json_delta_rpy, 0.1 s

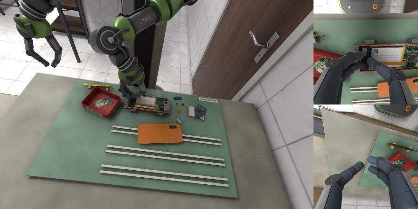R 383 -302 980, 25 8 -97, -32 95 0, 8, tips 0 -13 145, 12 12 147, -12 12 147. L 423 2 898, 0 4 -100, 13 99 4, 7, tips 0 12 145, 12 -12 146, -12 -12 146. Base. Camera 797 59 1388, -57 7 -82, -6 99 13

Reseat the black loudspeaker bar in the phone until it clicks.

{"left": {"position": {"x": -0.3, "y": -0.3, "z": -2.1}, "grip": 0.06, "thumb": {"thumb_x": 0.0, "thumb_y": 3.1, "thumb_z": 1.2}, "index": {"index_x": 0.0, "index_y": -2.0, "index_z": 1.5}, "middle": {"middle_x": 0.0, "middle_y": -1.5, "middle_z": 1.5}}}
